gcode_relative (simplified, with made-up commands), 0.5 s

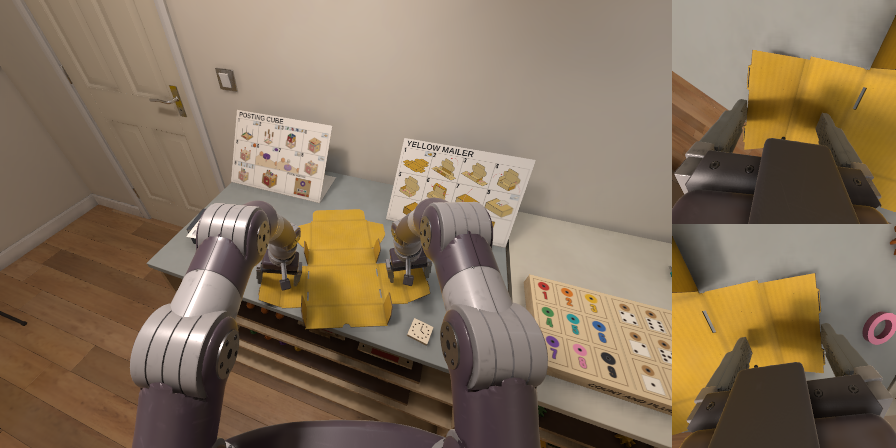R 559 -226 42, 12 -20 -97, 1 -98 21, 94. L 547 167 41, 10 21 -97, 5 -98 -21, 94. Base. Camera 23 -1 773, 72 -1 -69, -1 -100 0

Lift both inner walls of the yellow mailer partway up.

T1 G91 G1 X-0.4 Y-17.5 Z-15.7 A13.3 B0.1 C1.5 S94.0
T2 G91 G1 X-1.1 Y16.4 Z-15.5 A-13.6 B-0.6 C-1.4 S94.0
